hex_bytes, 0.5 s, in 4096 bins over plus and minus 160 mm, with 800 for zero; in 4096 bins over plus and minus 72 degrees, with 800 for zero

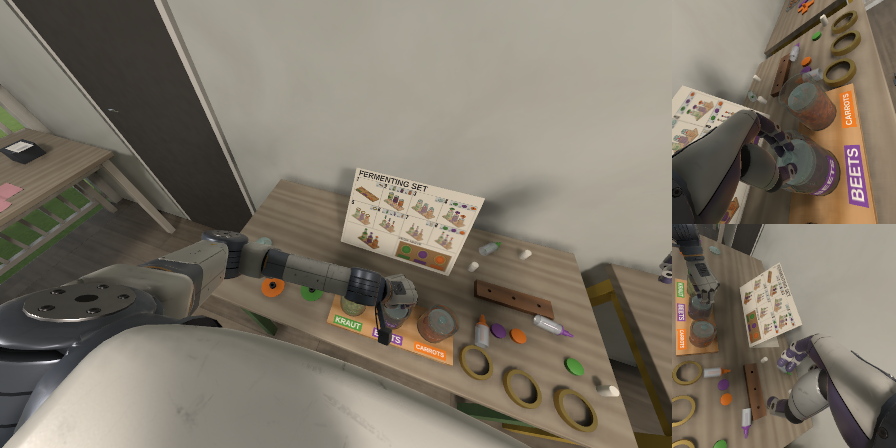R 567 341 132, 0 100 0, -50 0 87, 44, tips 15 17 124, 24 76 125, 6 77 125, -10 40 66, -21 39 60. L 176 646 209, 7 99 8, -98 9 -20, 14, tips 15 -31 124, 24 -60 125, 7 -60 125, -10 -42 56, -22 -42 51. Base. Head 20 52. Camera 768, 0 79 61, 100 0 0

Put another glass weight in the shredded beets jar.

800800800800800800890800800800800800800800800800800800800800800800800800800800800800BFA7F48D182C80E77981F808772820800800800800800800800800800800800
